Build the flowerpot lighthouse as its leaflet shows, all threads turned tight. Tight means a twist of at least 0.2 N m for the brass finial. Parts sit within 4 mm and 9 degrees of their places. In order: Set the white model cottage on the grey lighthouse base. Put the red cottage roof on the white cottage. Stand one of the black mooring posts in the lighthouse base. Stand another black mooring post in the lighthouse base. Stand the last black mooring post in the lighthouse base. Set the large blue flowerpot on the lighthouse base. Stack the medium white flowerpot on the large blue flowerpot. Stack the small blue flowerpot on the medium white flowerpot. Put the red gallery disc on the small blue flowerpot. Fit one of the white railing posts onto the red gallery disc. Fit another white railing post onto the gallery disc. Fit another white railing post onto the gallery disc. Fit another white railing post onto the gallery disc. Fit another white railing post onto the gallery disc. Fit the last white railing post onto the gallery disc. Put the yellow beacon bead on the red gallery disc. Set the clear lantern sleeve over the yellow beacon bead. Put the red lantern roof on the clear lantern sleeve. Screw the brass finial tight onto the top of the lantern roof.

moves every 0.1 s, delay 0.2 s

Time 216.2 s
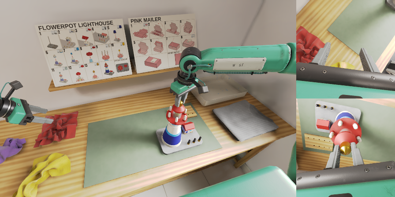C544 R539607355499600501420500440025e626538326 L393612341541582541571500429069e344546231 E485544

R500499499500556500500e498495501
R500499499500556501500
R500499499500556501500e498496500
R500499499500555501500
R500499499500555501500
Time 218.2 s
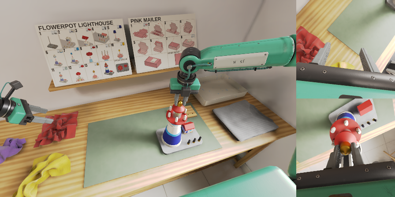C543 R538607355499600501598501479025e624529325 L393612341541582541571500429069e344546232 E485544

R501499500500556500500e496494501
R501499500500555500500
R501499500500554500500e497493500
R501499500500538500500
R501499500500516500500
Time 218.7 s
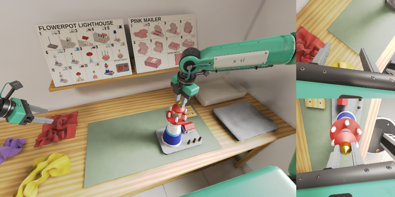C543 R538607355499600501536501407025e623527325 L393613341541582541571500429069e344546232 E485544

hold
hold
R501499500500500500511
hold
hold
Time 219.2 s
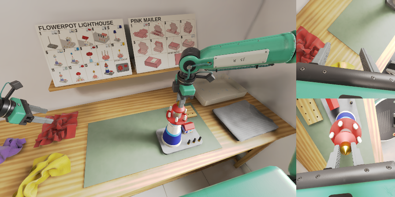C543 R538607355499600501512501401025e623526325 L393612341541582541571500429069e344546232 E485544

hold
R501499498500498500500
R501499498501482500500
R501499499501460500500e500502501
R501500499500448500500
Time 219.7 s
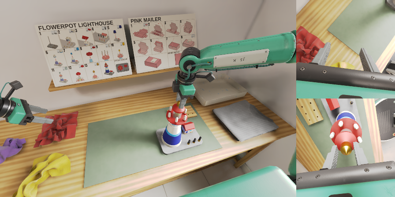C544 R539607355499600501513501401036e623526324 L393612341541582541571500429069e344546231 E485544

R501500499500445500500
R501500499500444500500
R500499499500444499500e499504503
R500499499501445499500
R500499499501445500500e500503501
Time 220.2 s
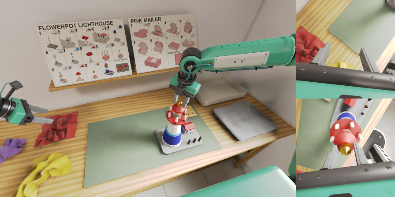C544 R539607355499600501584501446036e625529325 L393612341541582541571500429069e344546231 E485544

R501500499500444500500
R501499499500444500500
R501499499500445500500e499504502
R501499499500445500500
R501499499500444500500
